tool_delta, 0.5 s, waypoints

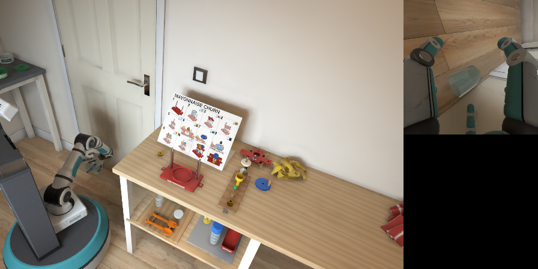R -749 1633 1592, -67 72 16, 6 -16 99, 154, tips 0 -86 147, 80 -26 147, 50 69 147, -50 68 147, -81 -26 147. Base. Camera 1815, 7 60 79, 99 -12 0

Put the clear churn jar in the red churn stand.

R449513514485545557500t500500500i500500500m499500500r500500500l500500500 B500500500
